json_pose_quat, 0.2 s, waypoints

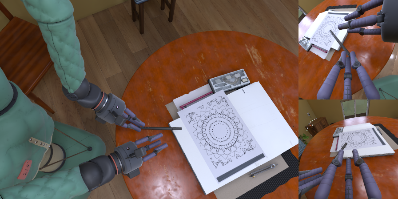R 583 174 892, 66 68 -32, 75 -55 37, 27. L 499 207 874, 79 -7 -60, -4 -100 7, 13. Camera 576 40 1650, -9 32 -94, 95 31 2
{"right": {"position": [0.583, 0.174, 0.892], "rotation": [0.115, -0.668, -0.461, -0.573], "gripper": 0.027}, "left": {"position": [0.499, 0.207, 0.874], "rotation": [0.042, 0.896, 0.000, 0.443], "gripper": 0.013}}

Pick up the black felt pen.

{"right": {"position": [0.593, 0.184, 0.883], "rotation": [0.100, -0.653, -0.465, -0.590], "gripper": 0.028}, "left": {"position": [0.491, 0.195, 0.877], "rotation": [0.068, 0.891, -0.013, 0.449], "gripper": 0.010}}
